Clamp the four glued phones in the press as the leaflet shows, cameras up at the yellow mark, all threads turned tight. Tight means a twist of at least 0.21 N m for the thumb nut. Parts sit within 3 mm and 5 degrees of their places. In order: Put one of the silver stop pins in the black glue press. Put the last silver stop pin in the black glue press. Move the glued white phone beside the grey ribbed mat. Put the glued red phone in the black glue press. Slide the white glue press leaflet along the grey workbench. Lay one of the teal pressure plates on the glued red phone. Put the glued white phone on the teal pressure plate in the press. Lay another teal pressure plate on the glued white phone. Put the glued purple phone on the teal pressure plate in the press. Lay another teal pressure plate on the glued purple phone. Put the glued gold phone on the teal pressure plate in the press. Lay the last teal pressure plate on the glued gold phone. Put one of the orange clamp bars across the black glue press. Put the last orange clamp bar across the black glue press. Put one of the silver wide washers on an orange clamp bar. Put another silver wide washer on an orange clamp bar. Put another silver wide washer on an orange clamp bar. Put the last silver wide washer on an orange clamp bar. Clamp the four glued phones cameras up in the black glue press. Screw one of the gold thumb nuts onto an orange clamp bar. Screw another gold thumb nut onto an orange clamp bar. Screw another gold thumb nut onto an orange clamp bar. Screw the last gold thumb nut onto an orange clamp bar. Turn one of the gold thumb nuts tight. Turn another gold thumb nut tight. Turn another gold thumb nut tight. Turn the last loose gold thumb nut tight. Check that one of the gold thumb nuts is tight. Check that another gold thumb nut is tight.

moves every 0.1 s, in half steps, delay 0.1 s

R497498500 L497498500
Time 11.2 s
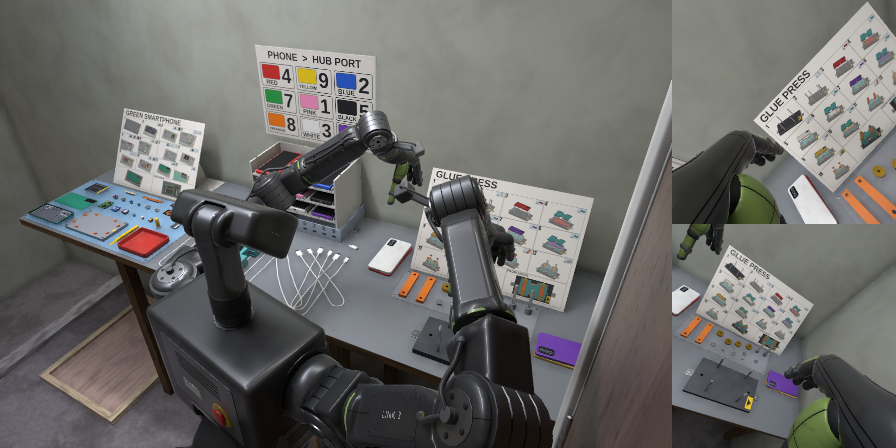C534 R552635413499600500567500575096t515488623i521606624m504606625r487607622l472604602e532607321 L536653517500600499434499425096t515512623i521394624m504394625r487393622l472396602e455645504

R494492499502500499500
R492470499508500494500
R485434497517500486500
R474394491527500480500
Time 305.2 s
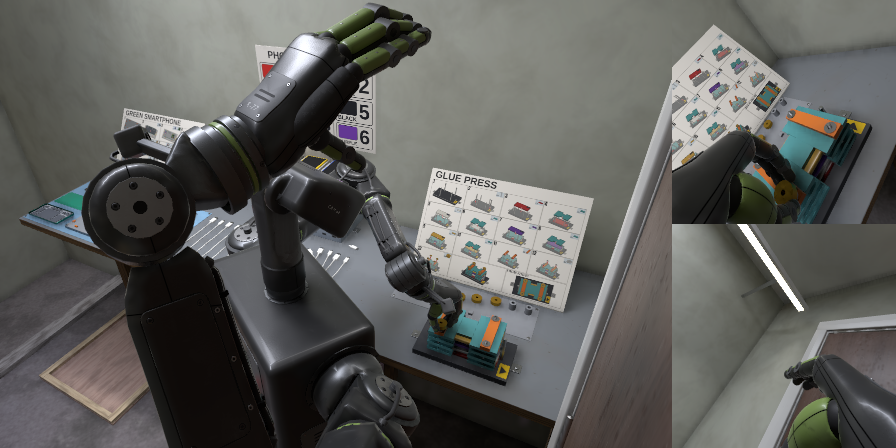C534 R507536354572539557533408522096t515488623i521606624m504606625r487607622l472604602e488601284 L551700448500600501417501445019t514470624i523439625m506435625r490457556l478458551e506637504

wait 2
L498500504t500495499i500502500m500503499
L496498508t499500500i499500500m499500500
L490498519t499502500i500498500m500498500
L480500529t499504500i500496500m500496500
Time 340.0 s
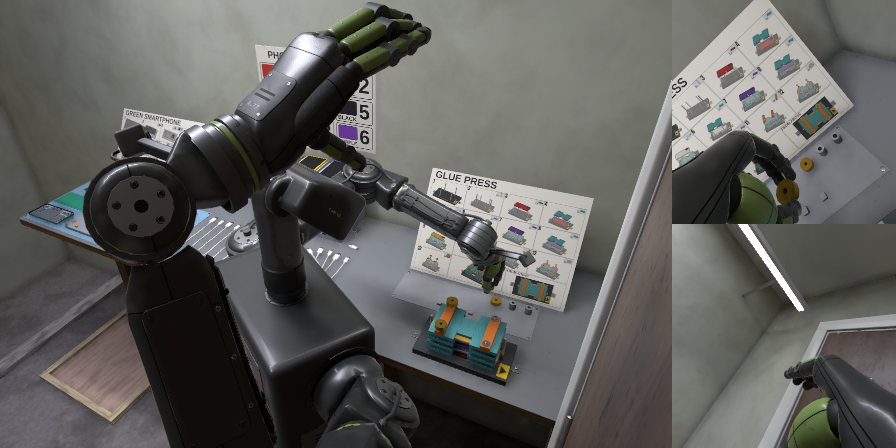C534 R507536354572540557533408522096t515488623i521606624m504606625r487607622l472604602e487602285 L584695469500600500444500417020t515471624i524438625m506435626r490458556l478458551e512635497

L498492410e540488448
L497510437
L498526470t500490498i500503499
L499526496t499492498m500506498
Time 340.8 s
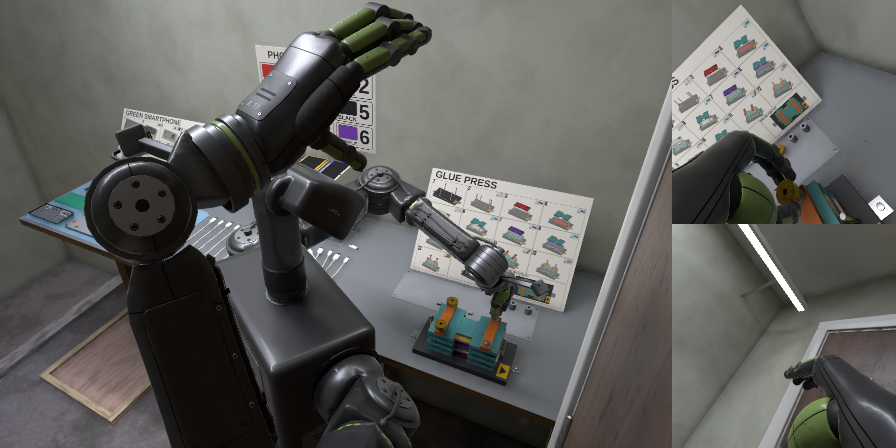C534 R507536354572539557533408522096t515488623i521606624m504606625r487607622l472604602e487602285 L584698455500600500444500417020t514472624i523438625m506435626r490457556l478458551e518636489

L500500500501500502500
L500504500504500505500
L500506503504500505500
L500504503503500503500
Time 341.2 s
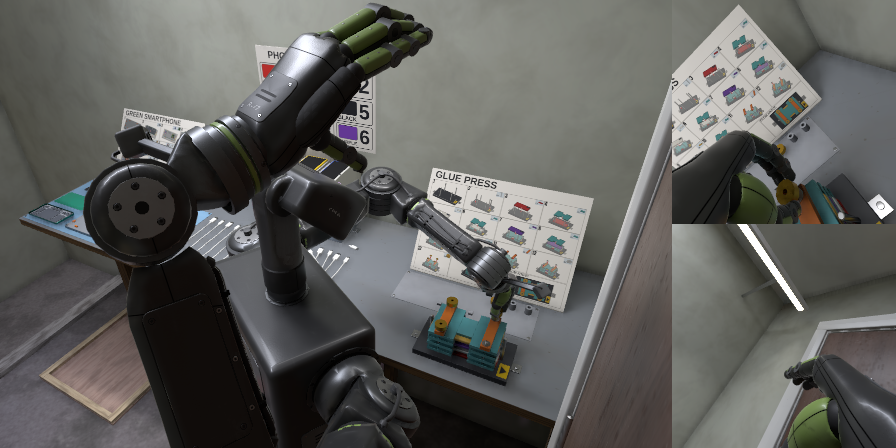C534 R507536354572539557533408522096t515488623i521606624m504606625r487607622l472604602e487602285 L584699455497600502444500417021t515472624i523438625m506435626r490457556l478458551e519636488

L498504501
L498506501
L498510501
L498508501
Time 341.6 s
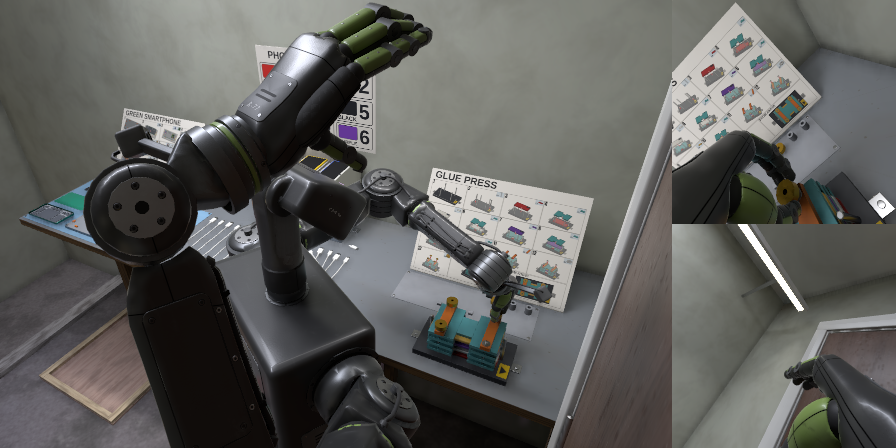C534 R507536354572539557533408522096t515488623i521606624m504606625r487607622l472604602e487602285 L584701455497600503444500417020t515472624i523438625m506435626r490457556l478458551e520637487

hold
L498498501t500489497i500503499m500507497
hold
L500500503
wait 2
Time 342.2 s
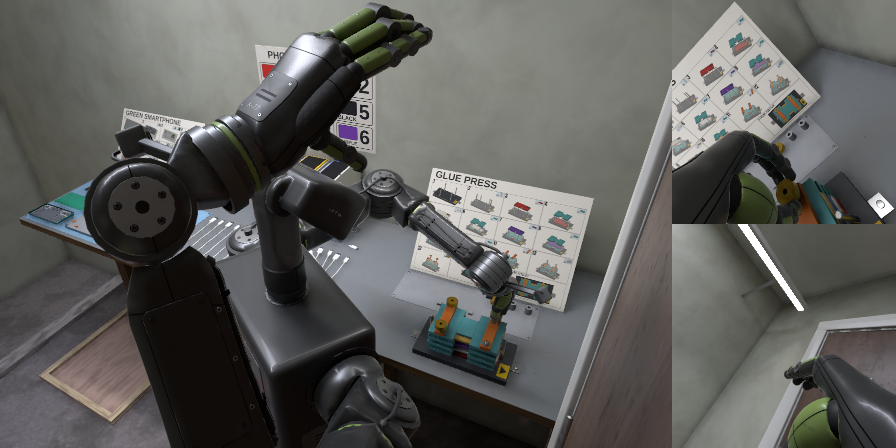C534 R507536354572539557533408522096t515488623i521606624m504606625r487607622l472604602e487602285 L584701455497600503444500417020t515472624i524438625m507435626r490457556l478458551e520637487

hold
L497498503496500495500t500494499i500502500m500504499
L495498504495500494500t500499500i500501500m500501500
L485498510496500495500t500502500i500498500m500498500
L473498517t500504500i500496500m500496500
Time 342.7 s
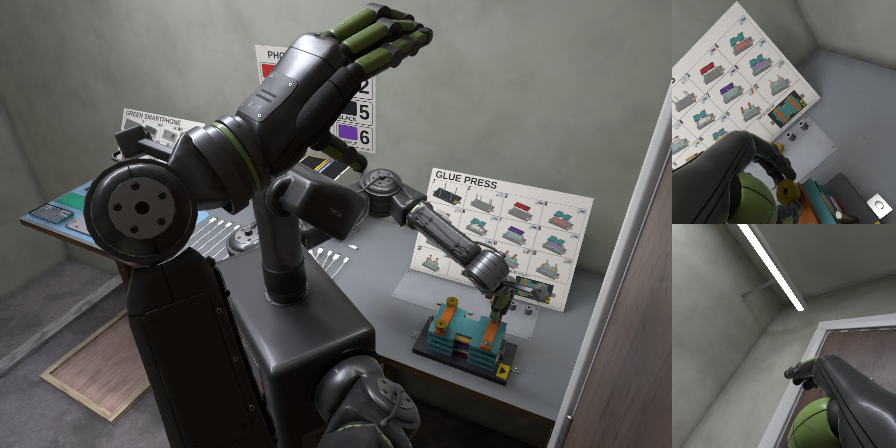C534 R507536354572539557533408522096t515488623i521606624m504606625r487607622l472604602e487602285 L584700455500600500444500417022t515472625i524437625m507434626r490457556l478458551e518638490

L466498515t499504500i499497500m500495500
L470498502
L496498477
L526500460
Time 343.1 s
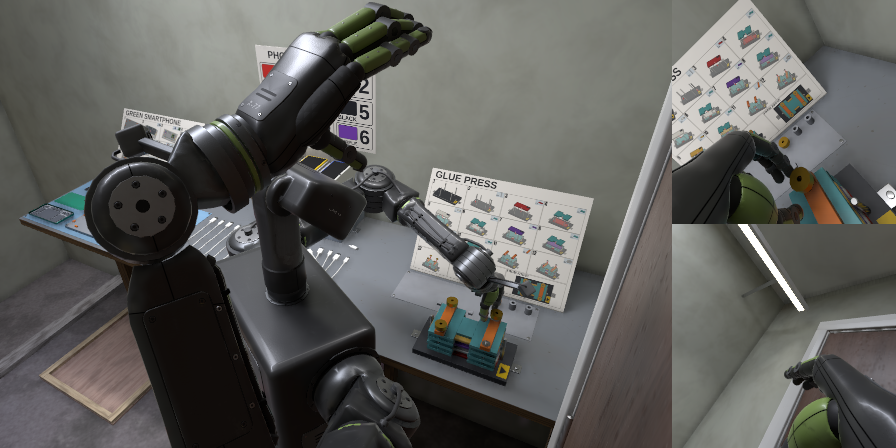C534 R507536354572539557533408522096t515488623i521606624m504606625r487607622l472604602e487602285 L578700457500600500444500417030t515476625i524432625m507430626r490457556l478458551e516638492

L551500458i501502499
L558500470i501508498
L541498505i500506498m500505499e510498484
L513498541i500501500m500503499r500501501l500501501e489492517
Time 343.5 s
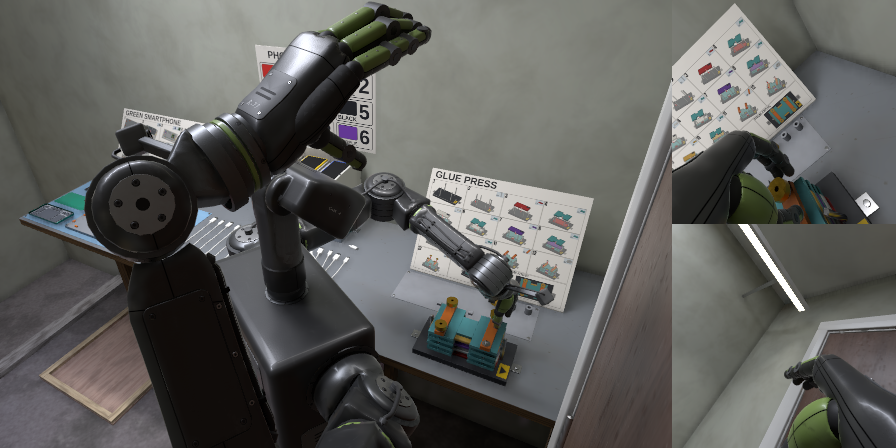C534 R507536354572540557533408522096t515488623i521606624m504606625r487607622l472604602e487602285 L588701450499600500444500417031t515477625i524433625m507428626r490457556l478458551e522639485

L480498554499500498500i500498501r500502504
L453498544l501502505
L443498519l500500504
L450500493t493493499r500500502l500500503
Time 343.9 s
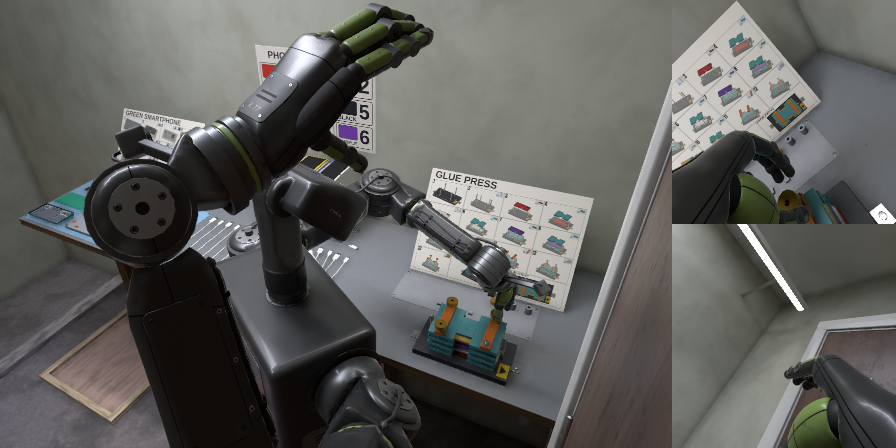C534 R507536354572539557533408522096t515488623i521606624m504606625r487607622l472604602e487602285 L583700459500600499444500417036t518482625i524432625m507430625r490459560l478460554e516638493

L485500463t498496499i499499500r500500502l500500503
L523500452l500500502
L549500459t501500500r500500502e533500452
L557500471r500500502l501500501
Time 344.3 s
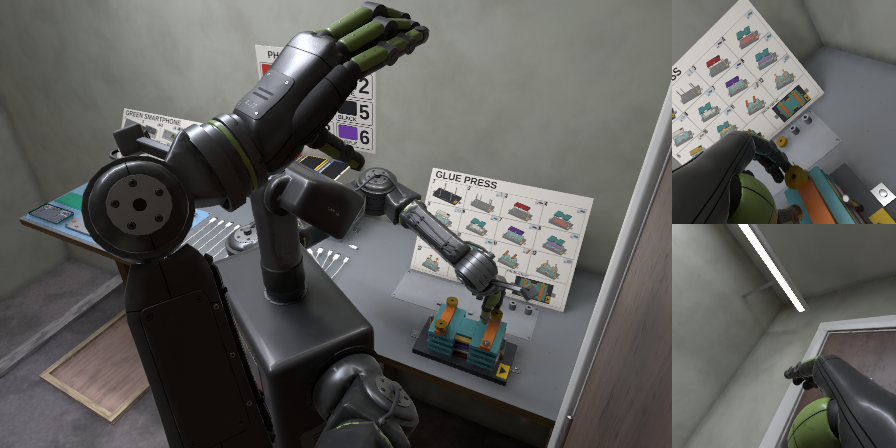C534 R507536354572539557533408522096t515488623i521606624m504606625r487607622l472604602e487602285 L581701453500600500445500416034t514476624i523425626m506428626r490459562l478460557e520638487

L542498504i500504499m500505499r500500502
L515498540i500501500r500500502
L478498555r500500502l500501501
L452498545
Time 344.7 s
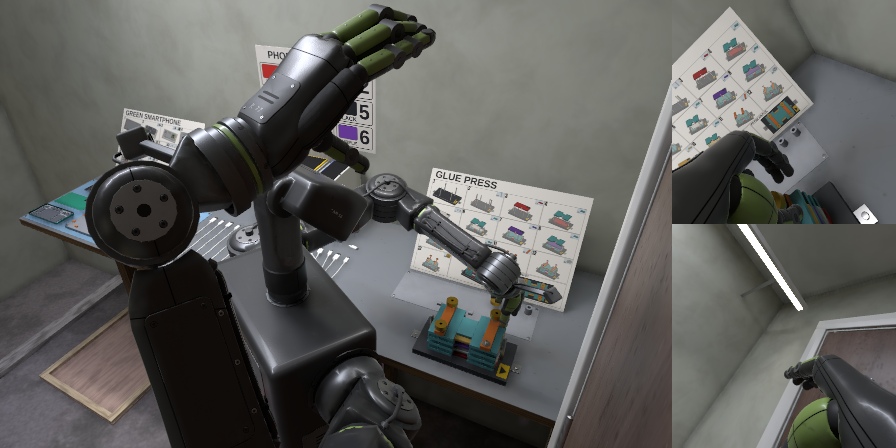C534 R507536353572539558533408522096t515488623i521606624m504606625r487607622l472604602e487602285 L588701455500600500444500417031t515476624i523431625m506430625r490459564l479460558e519639489

L443500519e474492535
L448500494t493494499l501500501e487492516
L485498466e513494481
L523500452
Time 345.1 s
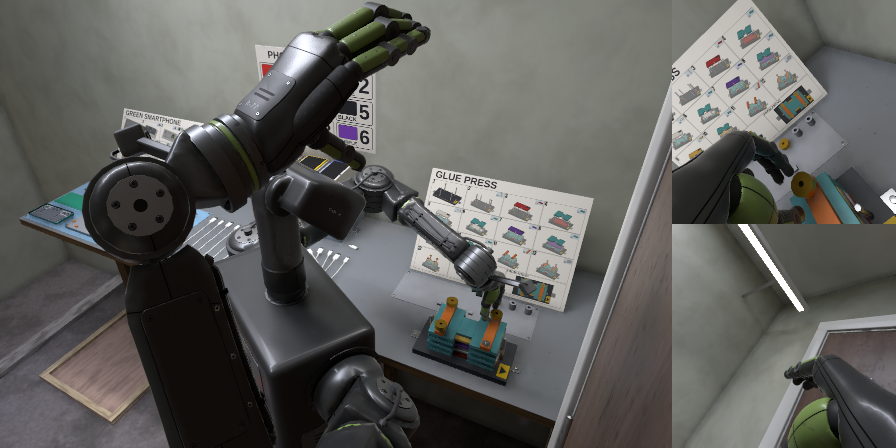C534 R506536354572539557533408522096t515488623i521606624m504606625r487607622l472604602e487602285 L578701457500600500444500417031t515477624i523431625m506431625r490459565l479461559e516637492

L549500459t501500500i501500500r500501501
L558500470t501500500i501506499
L542500504
L515498540
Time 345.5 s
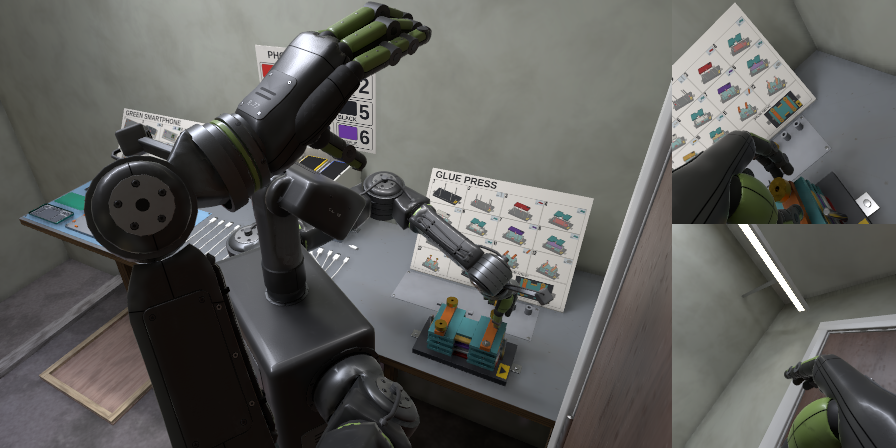C534 R507536354572540557533408522096t515488623i521606624m504606625r487607622l472604602e487602285 L588701450499600500444500417031t515476624i524430625m506429626r490460566l479461559e522639485

L480498554
L452498545
L442500518t496499500e474490535
L448500494t492494499e487490516
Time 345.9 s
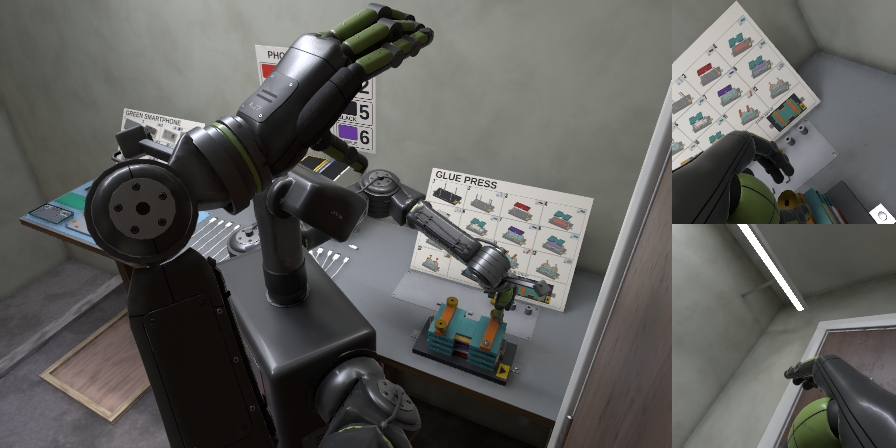C534 R507536354572539557533408522096t515488623i521606624m504606625r487607622l472604602e487602285 L583701458500600499444500417036t520482625i524431625m506430625r490460566l479461559e516638493

L485498466e511498485
L524500454t500499500e531506459
L551500458e534506451
L558500470e528506456
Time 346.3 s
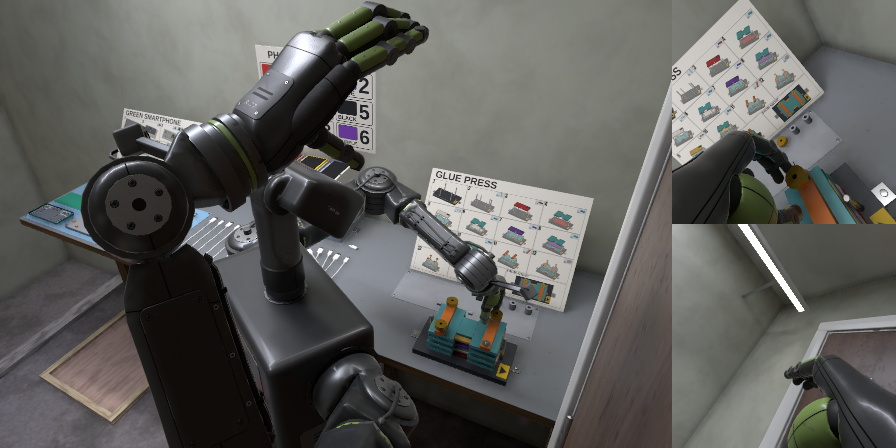C534 R507536354572539557533408522096t515488623i521606624m504606625r487607622l472604602e488602285 L582701453500600500445500416034t514476624i524426626m506429626r490460566l479461559e520638487

L539498504e510502484
L512498539e490496516
L480498554
L453498544
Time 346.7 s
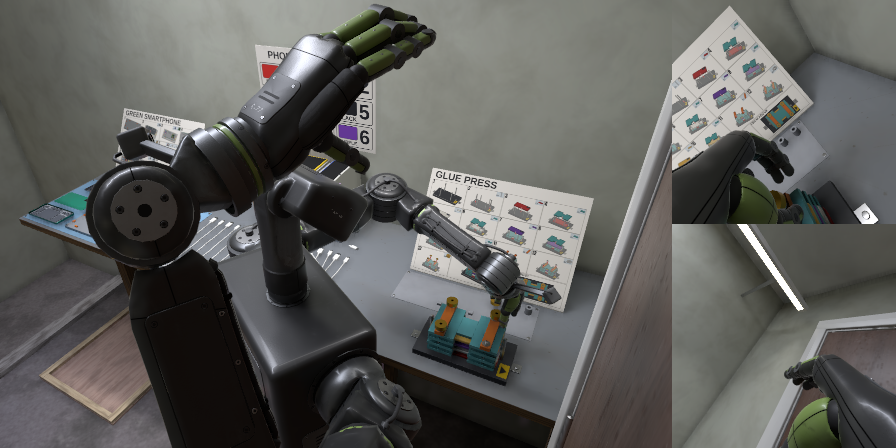C534 R507536353572539558533408522096t515488623i521606624m504606625r487607622l472604602e487602285 L588701455500600500444500417031t515476625i524431625m506430625r490460566l479461559e519638489

L443500519
L448500494t492494499
L485500466t497496499
L523500452t499499500
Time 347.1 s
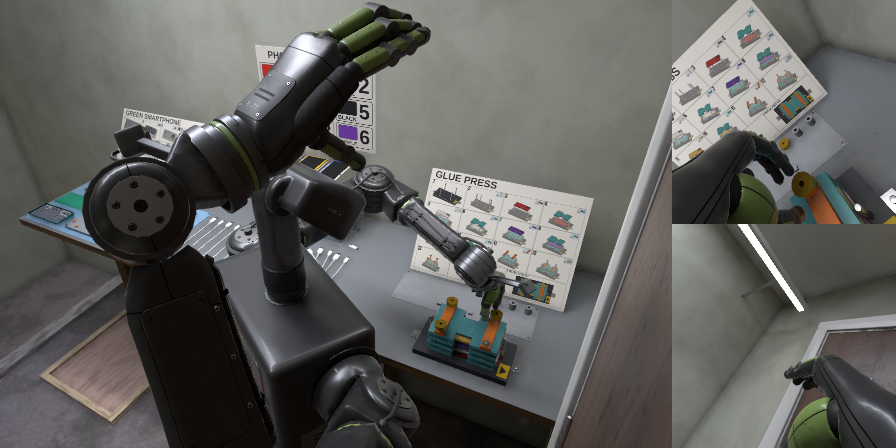C534 R506536354572539557533408522096t515488623i521606624m504606625r487607622l472604602e487602285 L578701457501600500444500417031t514476625i524431625m506431625r490460566l479461559e516638492

L551500458t501500500
L558500470
L542500504e510500484
L513500541e490496516
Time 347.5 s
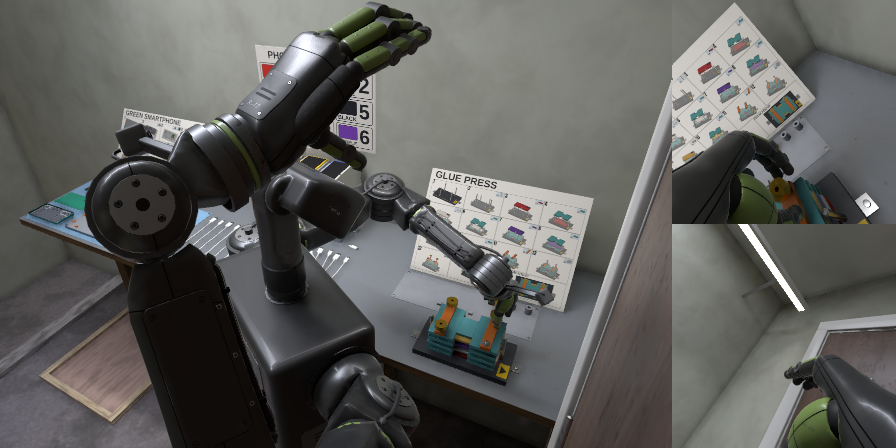C534 R507536354572540557533408522096t515488623i521606624m504606625r487607622l472604602e487602285 L588701450500600500444499417031t515476624i524430625m506429626r490460566l479461559e522639485

L478498555e474490540
L451500544
L443498519
L450500493t492494499
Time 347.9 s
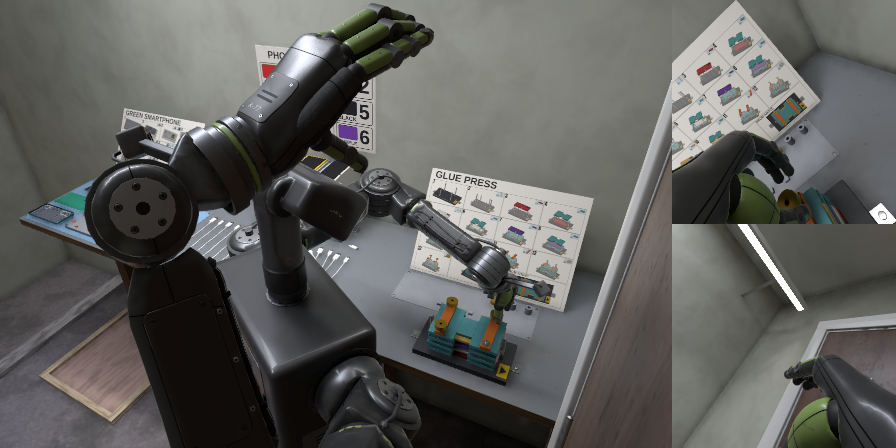C534 R507536354572539557533408522096t515488623i521606624m504606625r487607622l472604602e487602285 L583701458500600499444500417036t519481625i524431625m506430625r490460566l479461559e516638493

L485498466t497496499
L524500454t500499500
L551500458i500501500
L557500471
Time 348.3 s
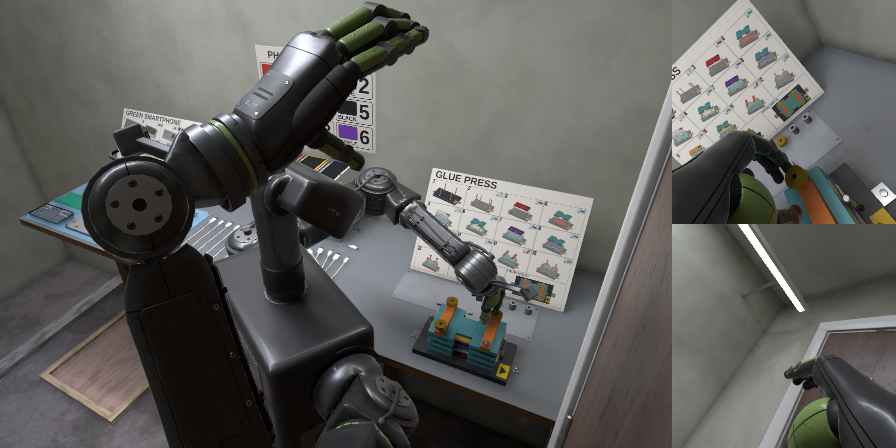C534 R507536354572539557533408522096t515488623i521606624m504606625r487607622l472604602e488602285 L582701453500600500445500416034t514476624i524425626m506428626r490460566l479461559e520639487

L539498504
L515498540e489496517
L480498554e474490540
L453498544e466492549
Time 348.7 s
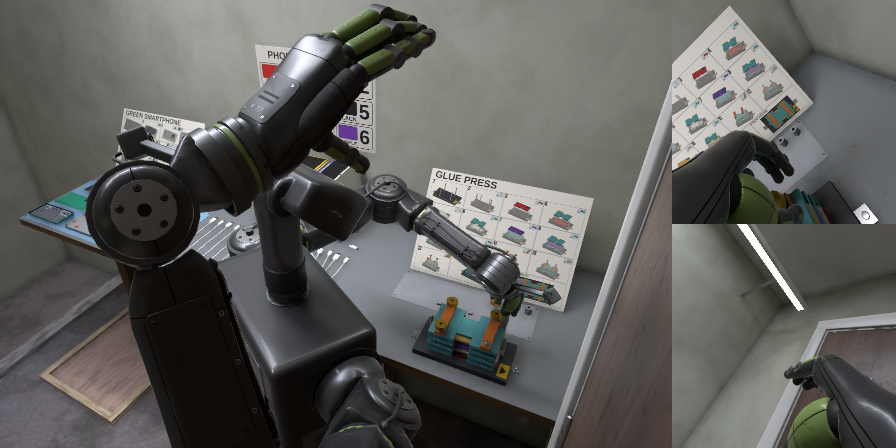C534 R507536353572539558533408522096t515488623i521606624m504606625r487607622l472604602e487602285 L588701455500600500444500417031t515476625i524431625m506430625r490460566l479461559e519638489

L443500519e474494535
L448500494t492494499
L483500464
L520496455t499499500
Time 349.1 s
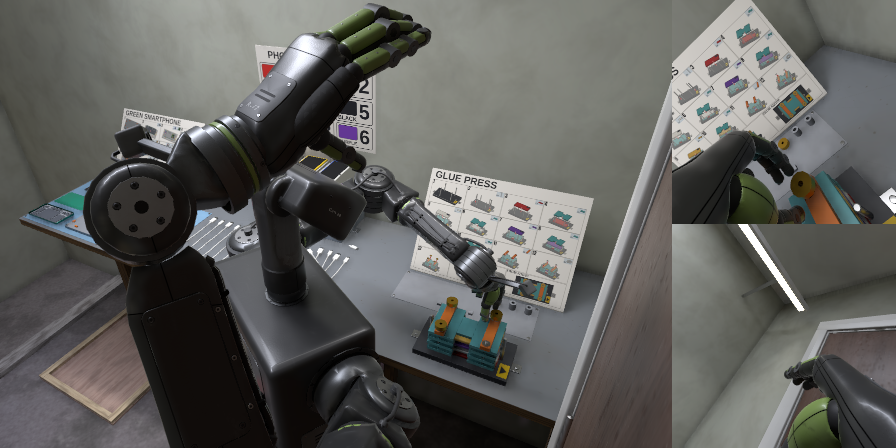C534 R506536354572539557533408522096t515488623i521606624m504606625r487607622l472604602e487602285 L578701457500600500444500417031t514476624i524431625m506431625r490460566l479461559e516638492

L523500465t501500500i500501500
hold
Li500508499
L499500490i500509499
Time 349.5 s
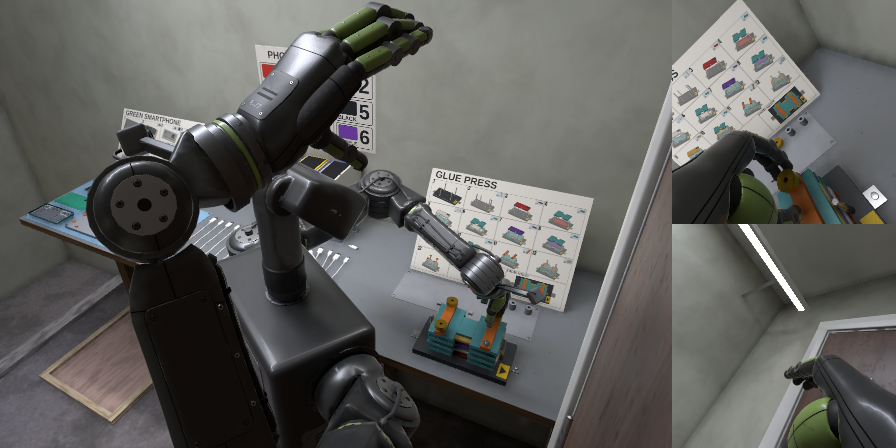C534 R507536354572540557533408522096t515488623i521606624m504606625r487607622l472604602e487602285 L581701453500600500445500416036t515476624i524424626m506426626r490460566l479461559e519638489

Li499510498m501505499
Li499511498m501506498
L507500486m501507498
L532500479i498511498m501508498
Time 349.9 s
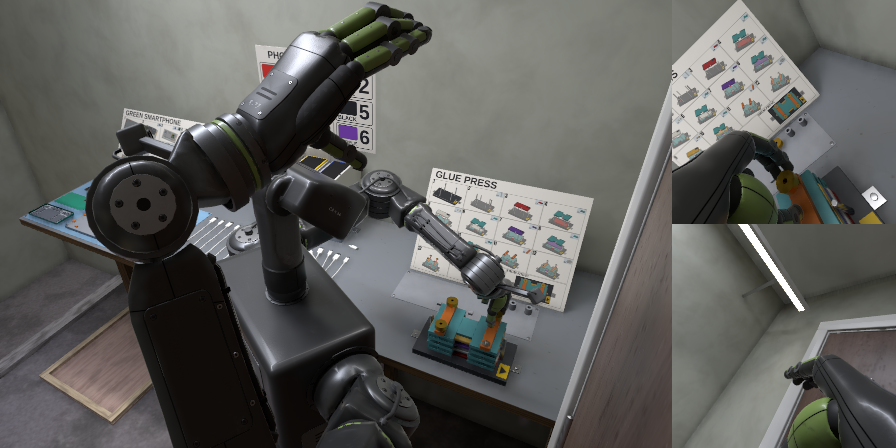C534 R507536354572540557533408522096t515488623i521606624m504606625r487607622l472604602e487602285 L582701453500600500445500416034t515476624i525427626m506426626r490460566l479461559e519639488

L544500484i498509498m500509498
L531498516i499501500m500510498
L504498546i501495501m500503500e482494528
L472500554i501494501m500497501e469490547
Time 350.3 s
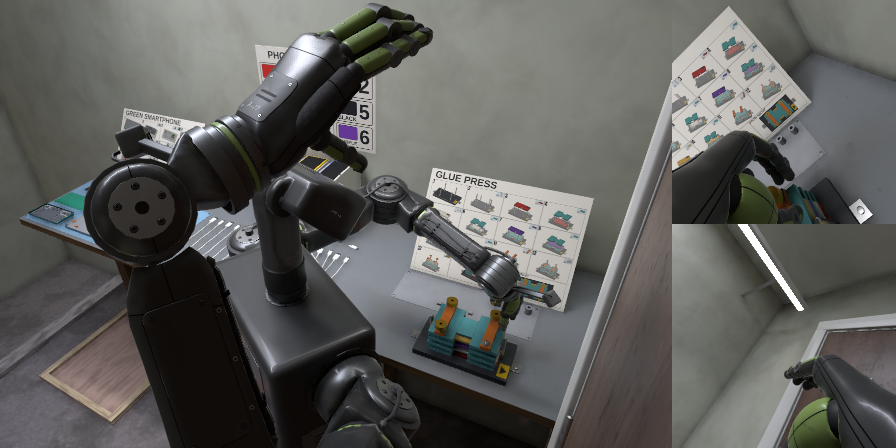C534 R507536353572539557533408522096t515488623i521606624m504606625r487607622l472604602e487602285 L589701453500600500444500417026t515476624i523436624m507435624r490460566l479461559e520639487

L448500538m500495501e466488547
L441500510
L457500483t494493499
L498498460t498497499
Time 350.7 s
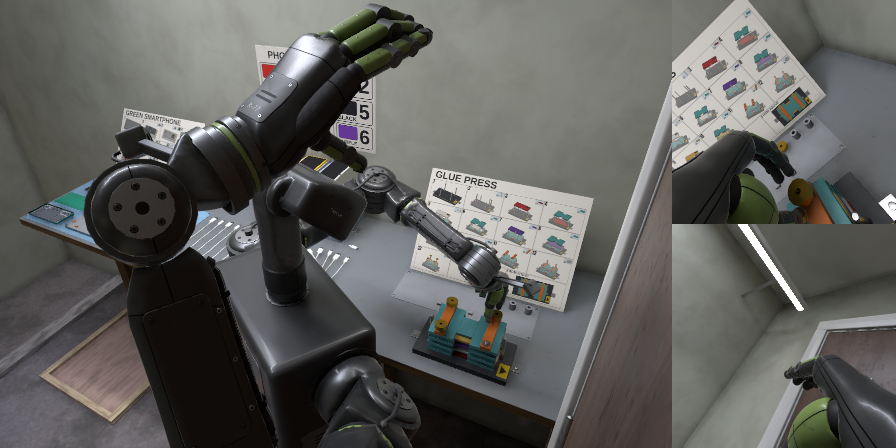C534 R507536354572539557533408522096t515488623i521606624m504606625r487607622l472604602e487602285 L579701458500600500444500417032t515477625i524431625m507430625r490460566l479461559e516638493

L532500455t500499500
L555500459
L553500479
L534498516i500502500m500505499
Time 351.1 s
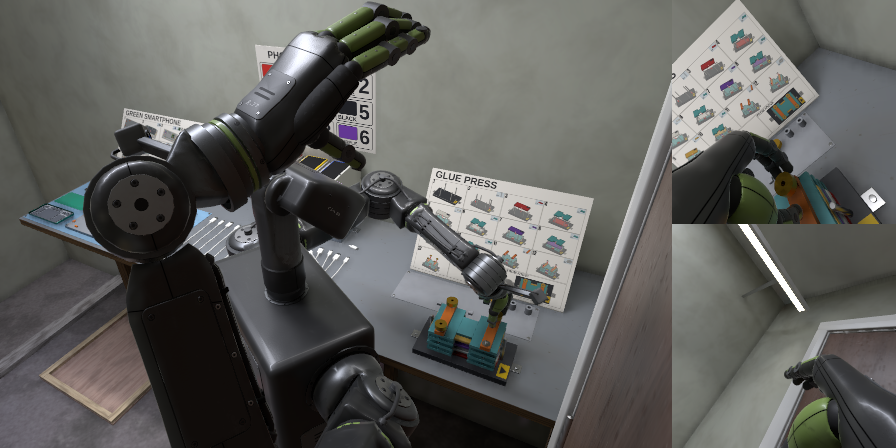C534 R507536354572540557533408522096t515488623i521606624m504606625r487607622l472604602e487602285 L586701451500600500445500417033t515476624i524430625m507427626r490460566l479461559e522639485

L503498547
L470500554e469492547
L449500535e468490545
L441500510t494498499e478492529
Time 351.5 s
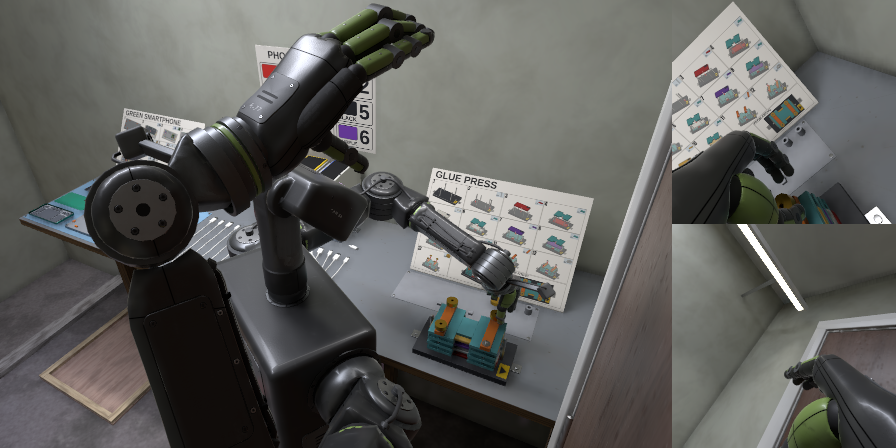C534 R507536354572539557533408522096t515488623i521606624m504606625r487607622l472604602e487601285 L585701457500600499444499417035t522481625i524431625m506430625r490460566l479461559e517638492

L459500485t492494499i500499500e494498508
L498498460t498498499e519498473
L532498455
L555498459t501500500i500503500
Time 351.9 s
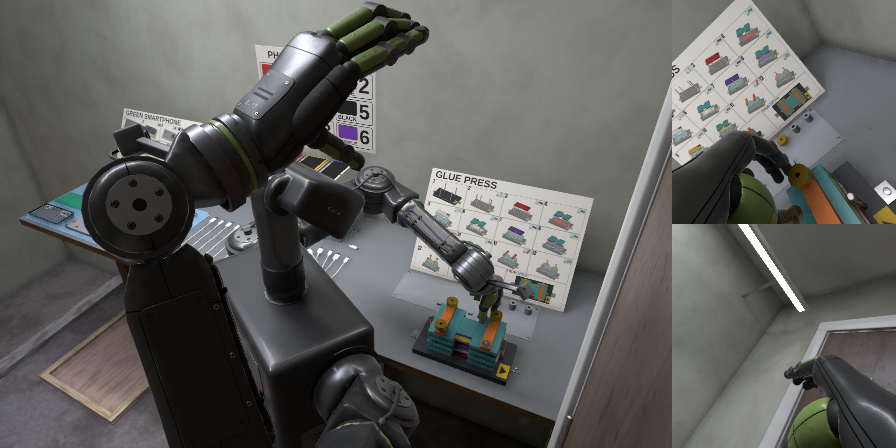C534 R506536354572539557533408522096t515488623i521606624m504606625r487607622l472604602e487602285 L580701454500600500445500417033t514476624i523425626m506430625r490460566l479461559e519638489

L554500481i500507499
L534500516i500503500
L504498546i500501500
L468498553i500499500
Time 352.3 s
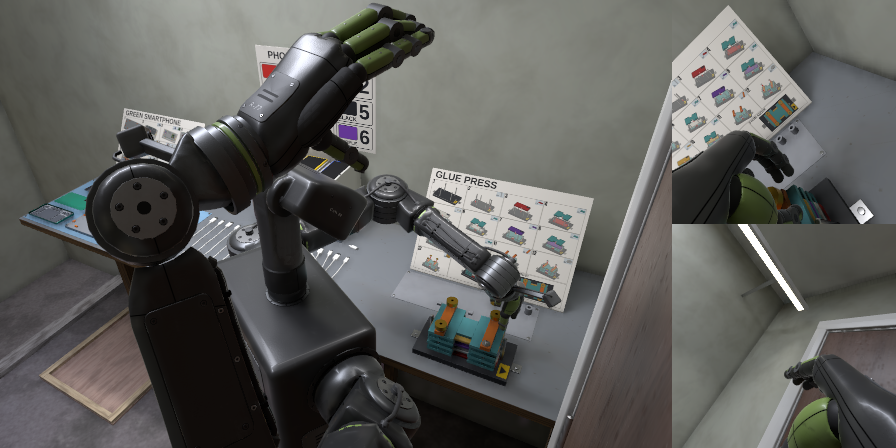C534 R508536353572539557533408522096t515488623i521606624m504606625r487607622l472604602e487602285 L589702453499600500444500417030t515476624i524431625m506430625r490460566l479461559e520639487

L456500534
L471502503e495494507
L493502482t493493499
L502500480t495494499
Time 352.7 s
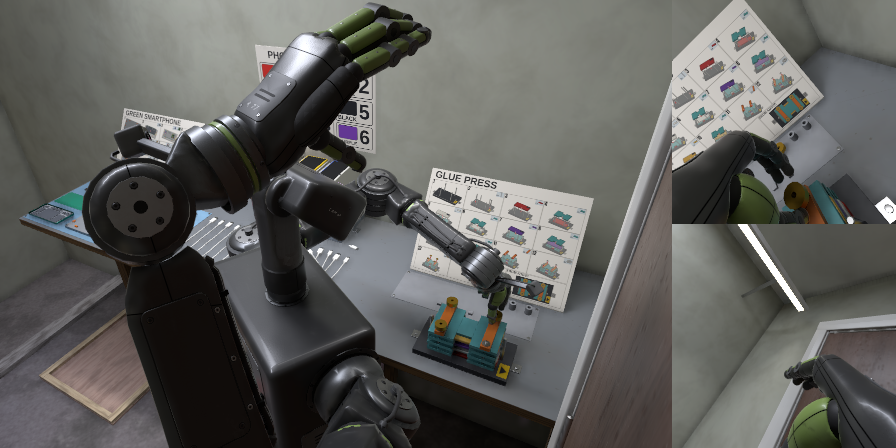C534 R506536354572539557533408522096t515488623i521606624m504606625r487607622l472604602e487602285 L583702457500600500444500417033t516479625i524430625m506430625r490460566l479461559e518638490

Lt499498500
Lt501500500
hold
L497490503t501503500i500498500m500498500
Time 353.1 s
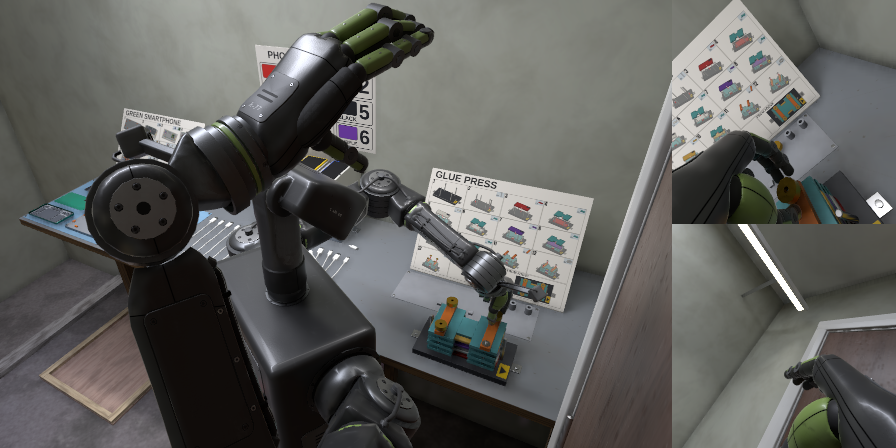C534 R507536354572539558533408522096t515488623i521606624m504606625r487607622l472604602e487602285 L583702455500600500444500417030t514475624i524430625m506430625r490460566l479461559e518639490

L500472503
L500450503
L501428504
L505432519
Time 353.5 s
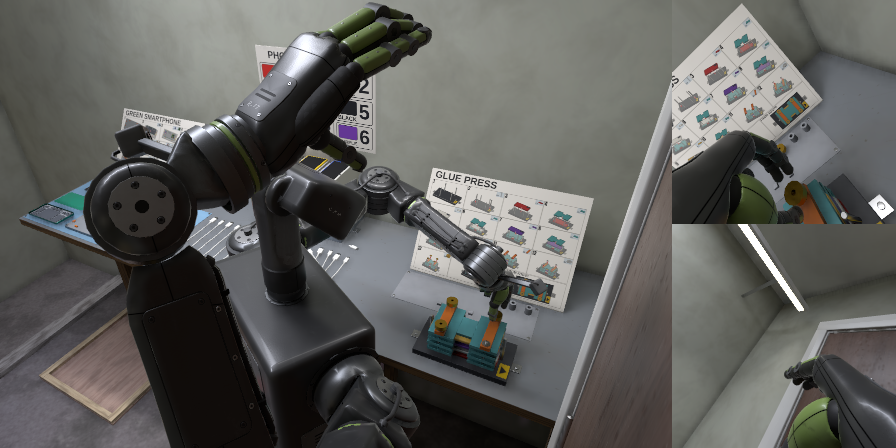C534 R507536354572539557533408522096t515488623i521606624m504606625r487607622l472604602e487602285 L583695455500600500444500417035t515478624i524428625m506428625r490460566l479461559e517634490

L517472551e483484520
L527518582e481506527
L531548594
L533562595
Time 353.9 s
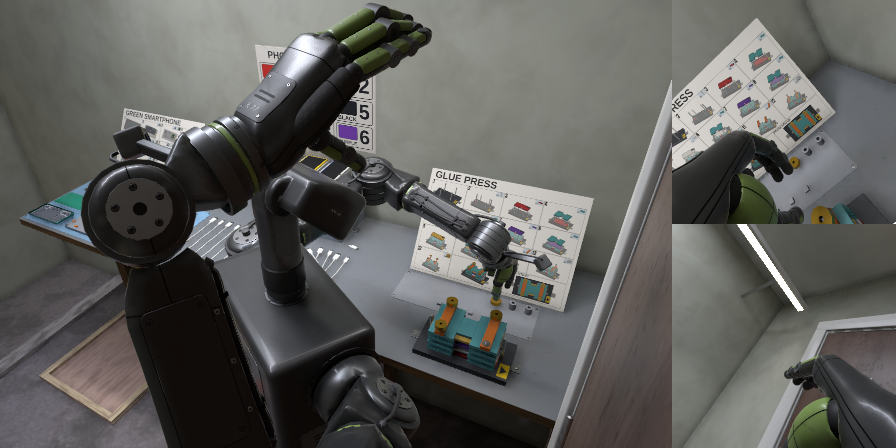C534 R507536354572539558533408522096t515488623i521606624m504606625r487607622l472604602e487602285 L587692467500600500444500417035t515478624i524428625m506428625r490460566l479461559e514634495

L534566594
L529568585
L522570570
L517566548e502536499
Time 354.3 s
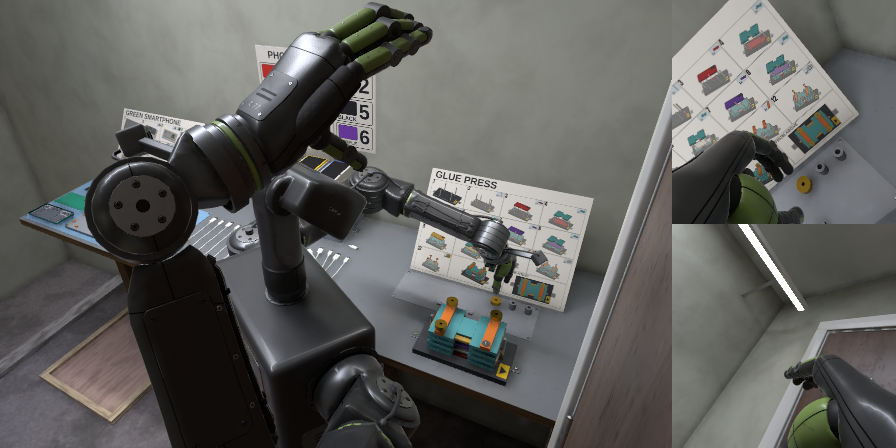C534 R507536354572540557533408522096t515488623i521606624m504606625r487607622l472604602e487602285 L594706486499600499444499417035t515478624i524428625m506428625r490460566l479461559e512644498

L508554525e502524496
L502536506
L500516500
hold
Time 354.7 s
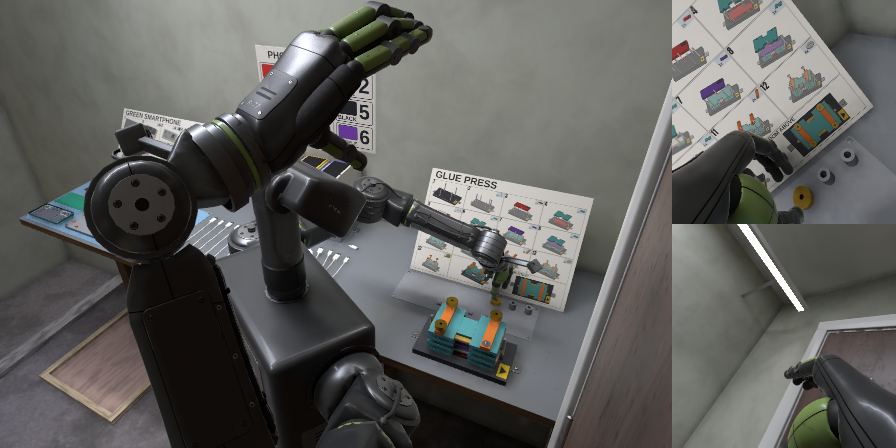C534 R507536354572540557533408522096t515488623i521606624m504606625r487607622l472604602e488601284 L596716491500600500444499417035t515478624i524428625m506428625r490460566l479461559e513648497

hold
hold
L498514501
L500530500
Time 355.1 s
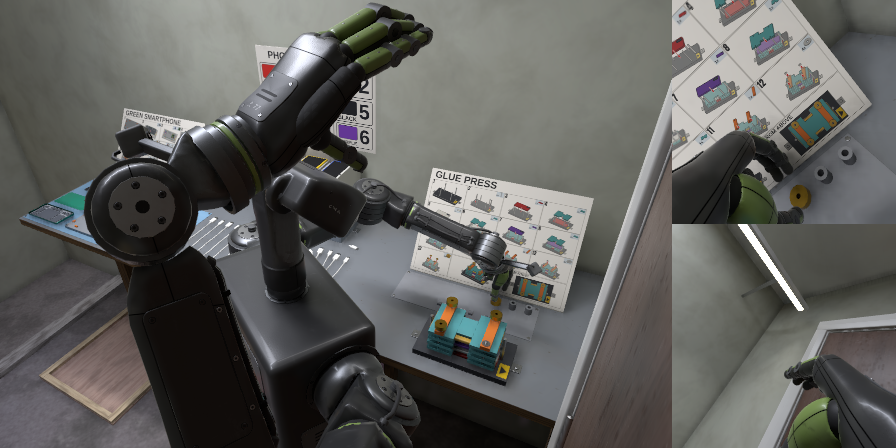C534 R507536354572539557533408522096t515488623i521606624m504606625r487607622l472604602e488601284 L596717491500600500444500417035t515478624i524428625m506428625r490460566l479461559e513649497

L500536500
L500528500
L500516500
hold
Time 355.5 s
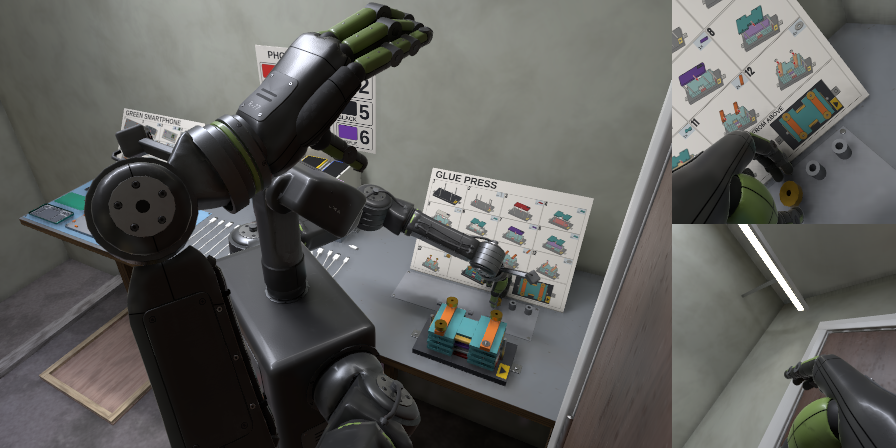C534 R507536354572540557533408522096t515488623i521606624m504606625r487607622l472604602e488601284 L596724491500600500444500417035t515478624i524428625m506428625r490460566l479461559e513653496

hold
hold
Lt500495500i500505500m500505500
hold
Lt500495500m500505500
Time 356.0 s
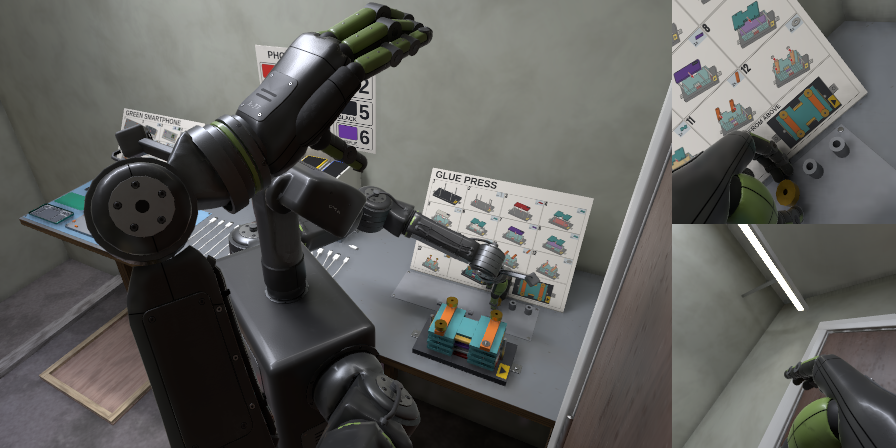C534 R507536354572539557533408522096t515488623i521606624m504606625r487607622l472604602e488601284 L596724491500600500444500417028t515475624i524432625m506432625r490460566l479461559e514653496

Lt500496500i500505500m500505500
Lt500496500i500505500m500505500
Lt500501500i500505500m500501500
Li500505500m500500499
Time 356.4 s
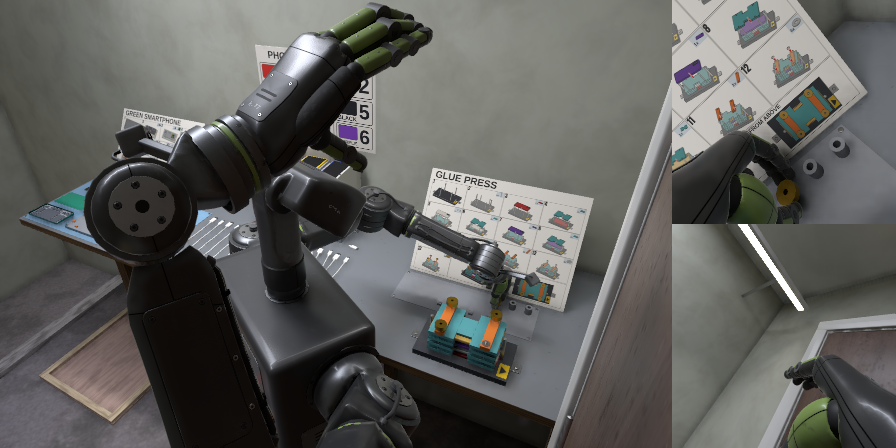C534 R507536354572539557533408522096t515488623i521606624m504606625r487607622l472604602e488601284 L596724491500600500444500417023t515474625i524437626m506435626r490460566l479461559e513653496

Lt500497499i500501500m500503499
Lt501490498i500501499m500505498r500499498l500500499
Lm500504499r500500497l500500497
Lt501490498i499502499m500504499
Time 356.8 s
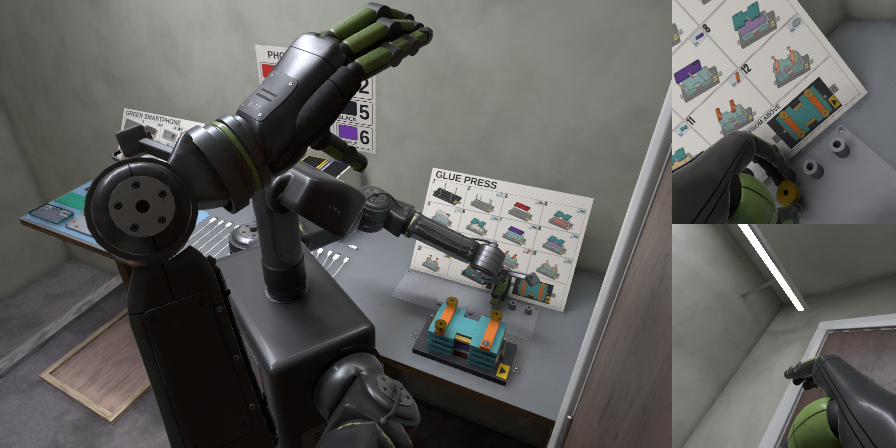C534 R507536354572539557533408522096t515488623i521606624m504606625r487607622l472604602e488601284 L596724491500600500444500417022t515473624i524437625m506435625r490460565l479461558e513653496

Li499503499m500505498r500500497
Lr500500497l501499498
Ll501499498
Lr500500497l500499498
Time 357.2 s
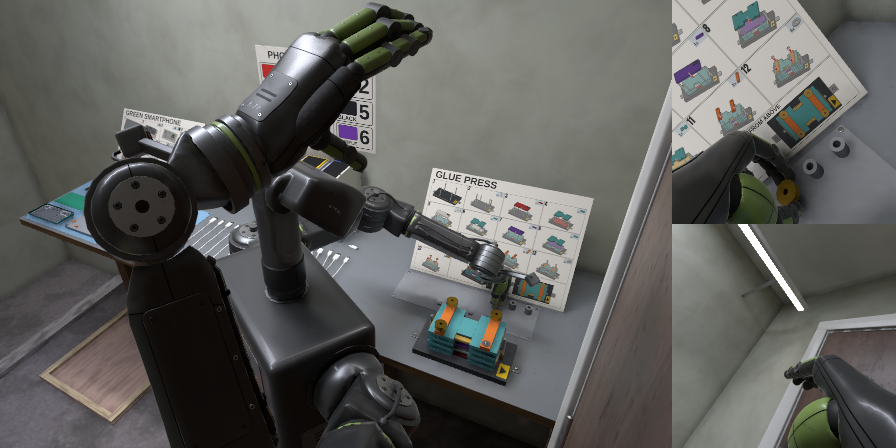C534 R507536354572539557533408522096t515488623i521606624m504606625r487607622l472604602e488601284 L596724491500600500444500417021t515472624i524437625m507435625r490460561l479460555e513653496

L498486501
L497466500r500499497l500500498
L498440501
L498420501r500499498l500499498e493454511
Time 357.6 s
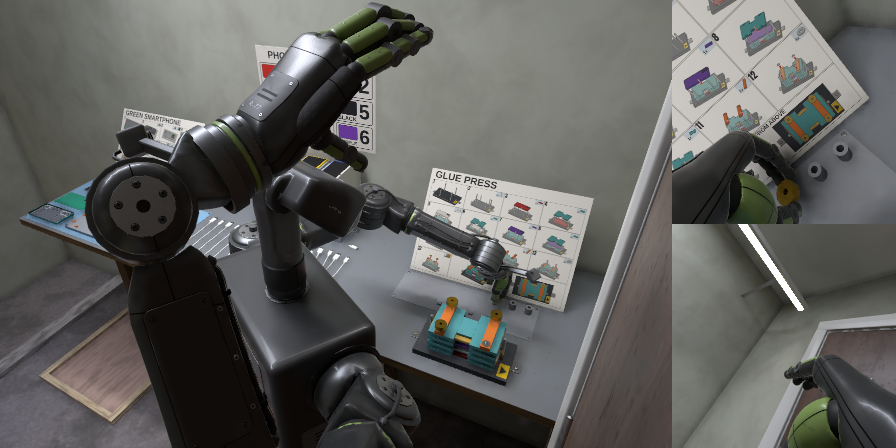C534 R507536354572540557533408522096t515488623i521606624m504606625r487607622l472604602e488601284 L596718491500600500444500417021t515472624i524437625m507435625r490459558l479460553e513649497

L495408494500502500500e492446512
L487408475500504500500e494448508
L478422448500506500500r499499499l500500499e495456504
L463444419500510500500e497464500
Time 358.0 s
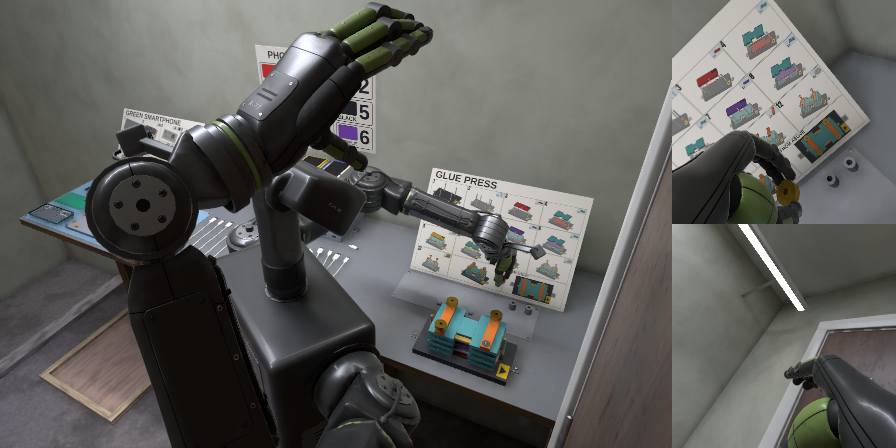C534 R507536354572539557533408522096t515488623i521606624m504606625r487607622l472604602e488601284 L594699485500600500442500419021t515472624i524437625m507435625r490459557l478459552e511639499

L457456398500514500500t501490498i499504499m499506498e501468494
L454466392501516502500t501489497i499505499m499507498r500499499e507478489
L453466391498516501500t501488497e515476480
L453468391498516501500r500499499
